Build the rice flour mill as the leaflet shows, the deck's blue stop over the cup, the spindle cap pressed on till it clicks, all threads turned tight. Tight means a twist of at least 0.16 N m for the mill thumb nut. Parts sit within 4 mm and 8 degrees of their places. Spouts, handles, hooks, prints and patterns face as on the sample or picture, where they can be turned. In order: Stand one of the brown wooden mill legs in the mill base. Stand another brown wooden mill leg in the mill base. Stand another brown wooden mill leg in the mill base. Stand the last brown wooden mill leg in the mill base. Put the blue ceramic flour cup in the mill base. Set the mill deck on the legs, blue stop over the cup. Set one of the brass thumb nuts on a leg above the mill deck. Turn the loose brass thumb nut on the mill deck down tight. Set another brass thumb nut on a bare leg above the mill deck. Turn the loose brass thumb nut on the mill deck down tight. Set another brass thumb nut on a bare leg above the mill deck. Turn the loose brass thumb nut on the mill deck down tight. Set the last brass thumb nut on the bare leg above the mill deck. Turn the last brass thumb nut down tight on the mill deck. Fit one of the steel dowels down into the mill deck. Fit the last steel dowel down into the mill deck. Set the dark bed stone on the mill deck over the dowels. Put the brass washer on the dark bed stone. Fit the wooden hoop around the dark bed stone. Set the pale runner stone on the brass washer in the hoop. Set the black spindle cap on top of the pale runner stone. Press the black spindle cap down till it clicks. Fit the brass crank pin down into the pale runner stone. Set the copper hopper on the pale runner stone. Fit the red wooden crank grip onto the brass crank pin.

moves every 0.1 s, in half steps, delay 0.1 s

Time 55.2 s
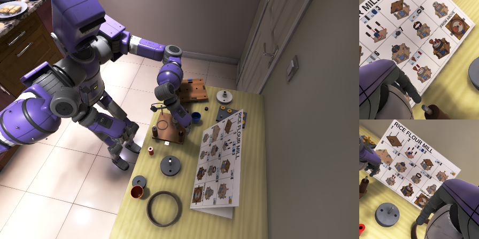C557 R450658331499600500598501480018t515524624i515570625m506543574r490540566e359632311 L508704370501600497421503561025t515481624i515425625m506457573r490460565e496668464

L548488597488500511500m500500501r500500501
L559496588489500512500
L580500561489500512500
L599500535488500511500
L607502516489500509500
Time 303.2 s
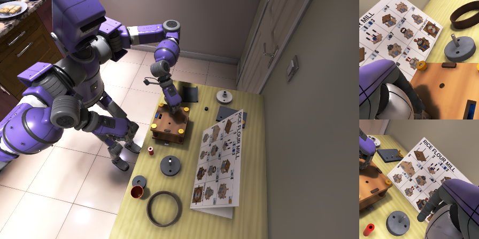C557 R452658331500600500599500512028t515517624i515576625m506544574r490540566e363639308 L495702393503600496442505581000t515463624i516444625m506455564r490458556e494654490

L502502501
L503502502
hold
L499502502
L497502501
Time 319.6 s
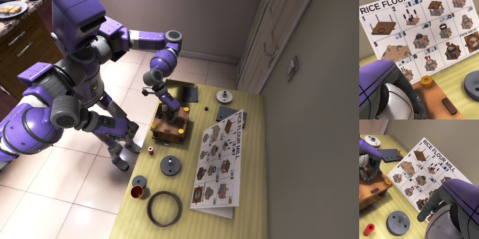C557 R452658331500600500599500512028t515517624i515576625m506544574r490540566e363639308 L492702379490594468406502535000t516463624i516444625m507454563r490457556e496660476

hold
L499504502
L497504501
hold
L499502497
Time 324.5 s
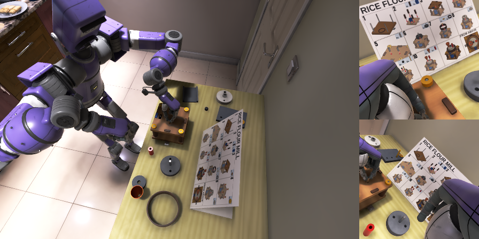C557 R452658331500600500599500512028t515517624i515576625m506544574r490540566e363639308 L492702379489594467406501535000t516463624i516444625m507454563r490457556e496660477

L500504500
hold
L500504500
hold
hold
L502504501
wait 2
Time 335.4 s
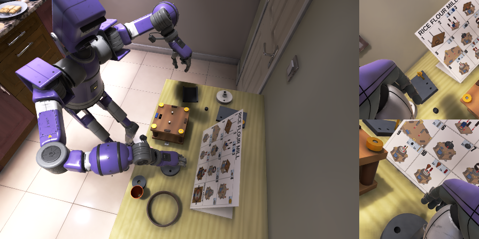C557 R493721332499600510600501510096t515483620i521611621m504612622r488612618e397661312 L506658424499600501411499546021t515478624i515428625m507456574r490460566e486639505

R500540500
R500524500
R500510500
hold
hold
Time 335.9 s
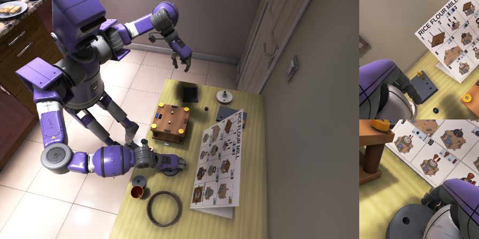C557 R493729332499599510600500510096t515483620i521611621m504612622r488612618e398665313 L506658424499600501411499546021t515478624i515428625m507456574r490460566e486639505

R500500500t500504503i500494503m500496503r500496503
hold
Rt500505503i500494503m500495503r500495502
Rt500506502i500495502m500494501r500494501
Rm500494500r500495500
Ri500501500r500495500
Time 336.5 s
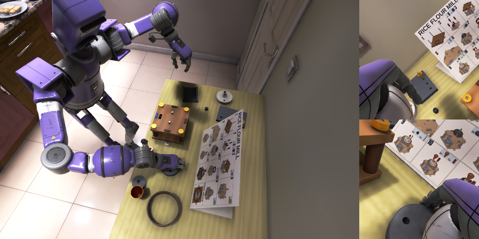C557 R494729332499599510600500510096t515489623i521605624m504604625r488605622e398665313 L506658424499600501411499546021t515478624i515428625m507456574r490460566e486639505

Rt500498500m500495500r500495500
Rt500513503i500491503
Rt501532504i499481504m500491501
Rt502551501i499473504m500487500
Rt502549501m500486501
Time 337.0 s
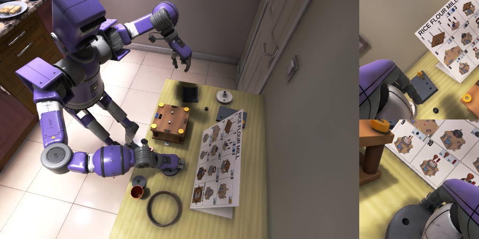C557 R493728332500599510600499510096t515491624i521603625m504601625r488599621e398665313 L506658424499600501411499546021t515478624i515428625m507456574r490460566e486639505

Rt502550500i499470504m501484500r500497500
Rm501483500
R500504500499500502500
Rr500493501
hold
R500500500
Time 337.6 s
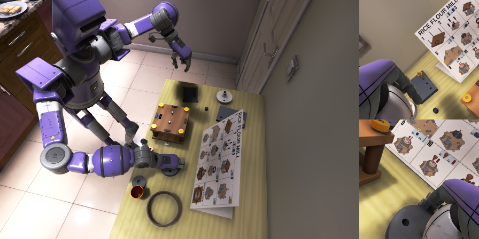C557 R494728332500599510600499510095t515490624i522601626m504599626r487596622e398665313 L506658424499600501411499546021t515478624i515428625m507456574r490460566e486639505

R500494500i498473503m501486499
R501480503
R501458506499502502500
R504434512500504500500
R501416524500506500500
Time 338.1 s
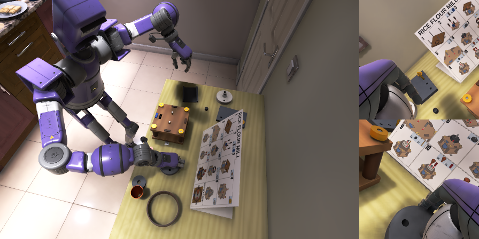C557 R494721333499599510600500508095t515490624i522601626m504599626r487595622e397662312 L506658424499600501411499546021t515478624i515428625m507456574r490460566e486639505

R501406534500508500500e502454497
R502402540500508500500e506450499
R502402544500508500500e511452502
R501406549500510500500e516456506
R499420562500510500500e522460510
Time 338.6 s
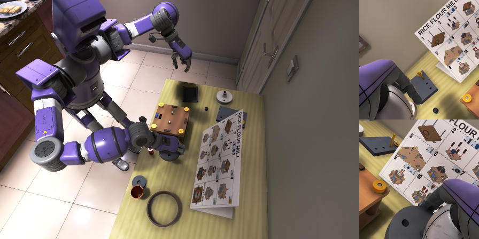C557 R494700343500599510600500501095t515490624i522601626m504599626r487595622e398653312 L506658424499600501411499546021t515478624i515428625m507456574r490460566e486639505

R499454581500510500500e529468514
R499478598500508500500
R500494604499508502500
R500498601499510502500
R502498602500510500500
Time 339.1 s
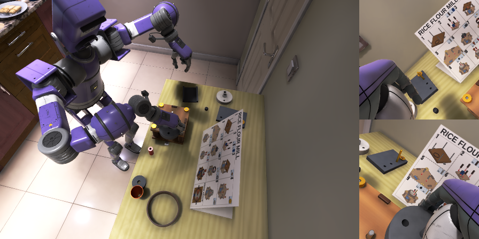C557 R494692366501600510600500493095t515490624i522601626m504599626r487595622e407646316 L506658424499600501411499546021t515478624i515428625m507456574r490460566e486638505

R499498598501508498500e559488542
R499504584500506500500e551490539
R500512558500506500500e538502530
R501518532e521508516
R498518513t501552500i498474503r501496500e508510506
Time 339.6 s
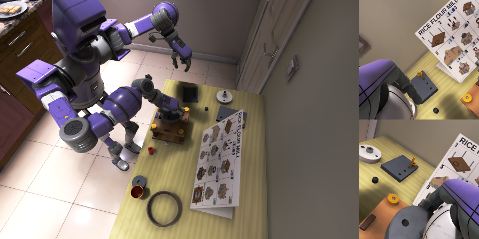C557 R494695387502600510599500486095t515490624i522601626m504599626r487595622e421645326 L506658424499600501411499546021t515478624i515428625m507456574r490460566e486638505

Re502504501
hold
R500494500
hold
R501498498
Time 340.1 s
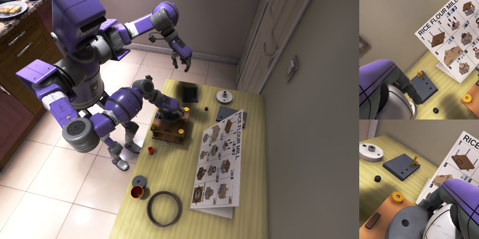C557 R494696388502599510599500486095t515490624i521601626m504599626r487595622e422646326 L506658424499600501411499546021t515478624i515428625m507456574r490460566e486638505

R501502498499500497500
R500506500
R500508500499500497500
R500508500
R500508500i497475503r501495500
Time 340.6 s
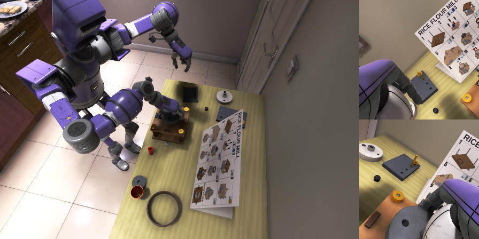C557 R495698387504599509599498486095t515490624i521601626m504599626r487595622e422647326 L506658424499600501411499546021t515478624i515428625m507456574r490460566e486639505

R499508502
R500508500
R498508499
R498508499
R497508501
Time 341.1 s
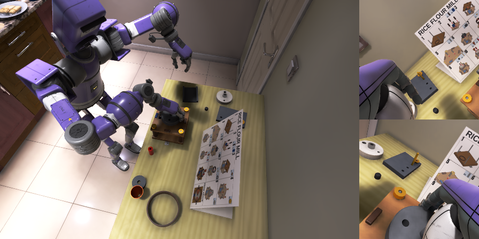C557 R494702387504599510599498486095t515490624i521601626m504599626r487595622e422650326 L506658424499600501411499546021t515478624i515428625m507456574r490460566e486639505

R500506500
R500506500
R498506499
R497506501
hold
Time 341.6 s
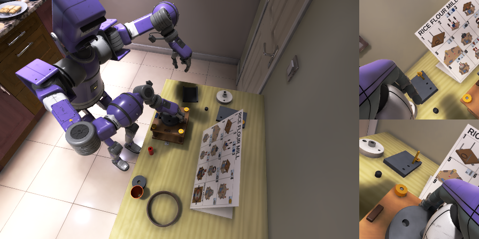C557 R494704387504599510599497486095t515490624i521601626m504599626r487595622e422651326 L506658424499600501411499546021t515478624i515428625m507456574r490460566e486638505

R500496500
hold
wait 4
R500500500t500531504i499486503m501492500r501497500
Rt500505501i500498501m500499500r500499500
Rt500499500i500501500m500501500r500501500
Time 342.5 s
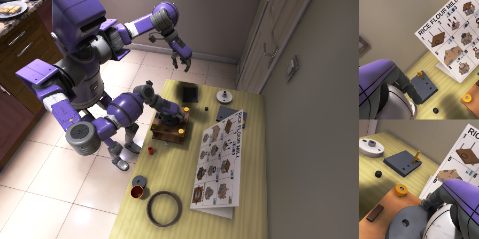C557 R495704387504599510599498485096t515489623i521601626m504599626r487595622e422651326 L506658424499600501411499546021t515478624i515428625m507456574r490460566e486638505

Ri500502499m500501500r500502500
Rt500499500i500502499m500502500r500502500
Rt500499500i500503499m500503500r500503500
hold
Ri499504498m500501500
Ri500501499
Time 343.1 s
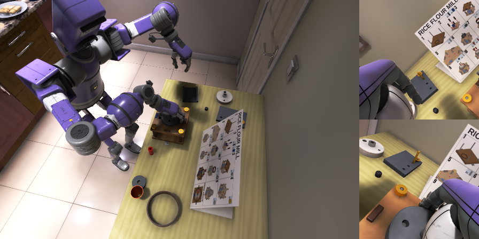C557 R494703387504599509599498486096t515486622i521604625m504603626r487599622e422651326 L506658424499600501411499546021t515478624i515428625m507456574r490460566e486639505

R500496500i500499500
R498488499
R498474499
R498456499
R499442502i500504499m500501500
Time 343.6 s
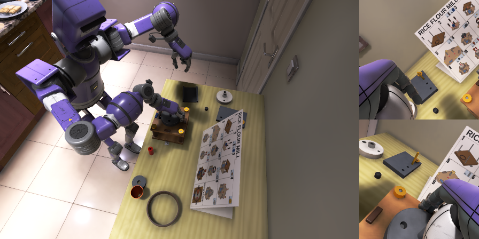C557 R494701387504599509599498486096t515486622i521599626m504603626r487600622e422650326 L506658424499600501411499546021t515478624i515428625m507456574r490460566e486639505

R500428500t500501501i500505499m500502500r500506500
R502422501i500505499r500507500e494452501
R500428500i500504499m500502500
R499444502
R500460500t500501501
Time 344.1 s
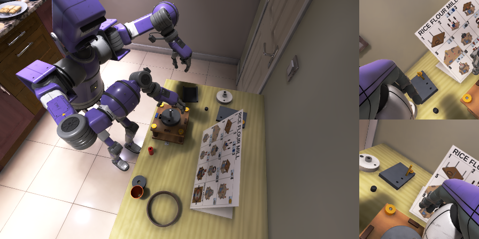C557 R494683387504599509599498486096t515487622i521604625m504605626r487606622e421640327 L506658424499600501411499546021t515478624i515428625m507456574r490460566e486638505

R500472500
R500488500
hold
hold
hold
hold
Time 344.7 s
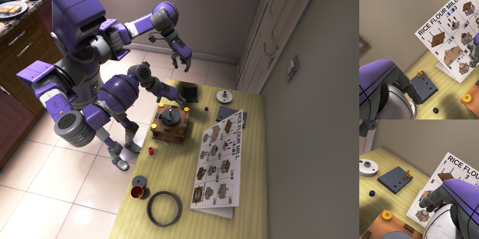C557 R494677387504599509599498486096t515488623i521604625m504606626r487606622e421637327 L506658424499600501411499546021t515478624i515428625m507456574r490460566e486638505

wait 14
R502504487500504500500t500509501i500495500m500495499r500495500
R500508471500508500500t500515501i500490500m500490499r500489500
R499514451500510500500t500515501i500490500m500489500r500488500
R499518437499514502500t500512500i501493499m500487500r500488500
R500524418499518502500t500513500i501492499m500488500r500488500e464510471
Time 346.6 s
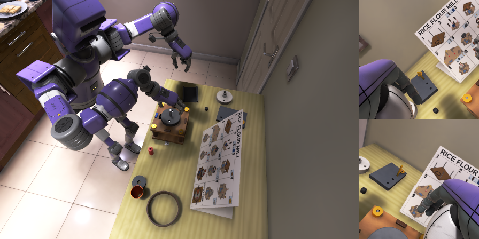C557 R494679380504599509598498480075t515504624i521592626m504595625r487594622e418638325 L506658424499600500411499546021t515478624i515428625m507456574r490460566e486638505

R498528405499522502500t500513500i500489500m500488500r500488500e460508471
R498530395499524502500t500512500i500488500m500488500r500488500
R499530393496524502500t500510500i500488500m500488500r500488500
R498530398496524502500t500509500i500488500m500488500r500488500
R500530396499524502500t500501500i500495500m500496500r500495500
